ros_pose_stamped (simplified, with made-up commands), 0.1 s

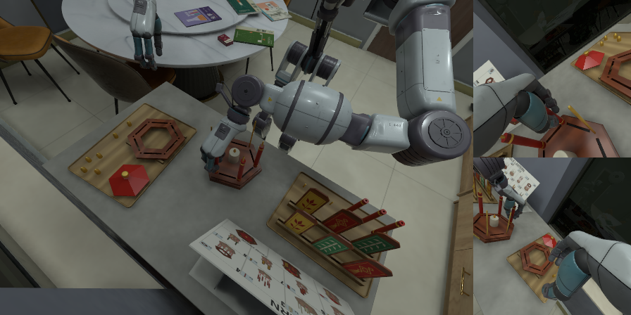R 564 -361 252, 0 0 -100, 91 42 0, 56, tips 21 20 153, 33 96 154, 9 96 154. L 687 1 104, 3 3 -100, -100 0 -3, 6, tips 21 -43 154, 34 -67 155, 9 -71 155. Base. Camera 970 216 704, -48 -24 -85, -57 81 9
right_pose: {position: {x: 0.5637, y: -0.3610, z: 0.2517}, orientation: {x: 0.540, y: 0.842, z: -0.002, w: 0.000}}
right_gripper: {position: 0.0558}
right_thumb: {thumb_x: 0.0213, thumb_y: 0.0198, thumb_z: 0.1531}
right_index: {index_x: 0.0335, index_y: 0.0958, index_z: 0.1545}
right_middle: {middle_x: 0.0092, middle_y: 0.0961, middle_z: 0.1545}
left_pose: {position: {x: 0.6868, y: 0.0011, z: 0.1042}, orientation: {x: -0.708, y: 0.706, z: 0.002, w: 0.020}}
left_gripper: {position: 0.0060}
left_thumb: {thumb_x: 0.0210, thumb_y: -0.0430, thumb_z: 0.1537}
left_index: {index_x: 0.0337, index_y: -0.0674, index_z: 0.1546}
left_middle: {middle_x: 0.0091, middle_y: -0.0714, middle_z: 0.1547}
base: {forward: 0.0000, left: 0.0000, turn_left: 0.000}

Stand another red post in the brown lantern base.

right_pose: {position: {x: 0.5639, y: -0.3611, z: 0.2519}, orientation: {x: 0.540, y: 0.842, z: -0.001, w: 0.001}}
right_gripper: {position: 0.0556}
right_thumb: {thumb_x: 0.0210, thumb_y: 0.0197, thumb_z: 0.1531}
right_middle: {middle_x: 0.0092, middle_y: 0.0957, middle_z: 0.1544}
left_pose: {position: {x: 0.6869, y: 0.0010, z: 0.0972}, orientation: {x: -0.708, y: 0.706, z: 0.001, w: 0.021}}
left_gripper: {position: 0.0000}
left_thumb: {thumb_x: 0.0203, thumb_y: -0.0474, thumb_z: 0.1525}
left_index: {index_x: 0.0330, index_y: -0.0662, index_z: 0.1543}
left_middle: {middle_x: 0.0088, middle_y: -0.0680, middle_z: 0.1532}
base: {forward: 0.0001, left: 0.0001, turn_left: 0.000}
